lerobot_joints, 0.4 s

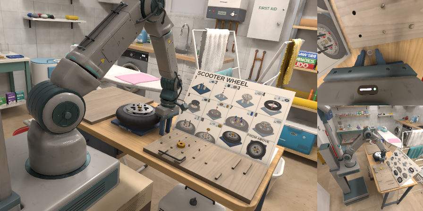R joints 16 39 9 109 -11 33 -79, 538 -74 13, -1 0 -100, -98 19 1, 30. Torso joints 551. Base. Camera -304 -491 482, 82 45 -35, 51 -85 10
{"j1.pos": 16.0, "j2.pos": 39.3, "j3.pos": 9.1, "j4.pos": 109.2, "j5.pos": -10.5, "j6.pos": 32.8, "j7.pos": -79.2, "grip.pos": 27, "t1.pos": 551.4, "forward.pos": 0.0, "left.pos": 0.0, "turn_left.pos": 0.0}

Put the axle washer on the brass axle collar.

{"j1.pos": 15.9, "j2.pos": 39.5, "j3.pos": 9.0, "j4.pos": 109.2, "j5.pos": -10.6, "j6.pos": 32.5, "j7.pos": -79.0, "grip.pos": 27, "t1.pos": 551.3, "forward.pos": -0.1, "left.pos": 0.1, "turn_left.pos": 0.0}
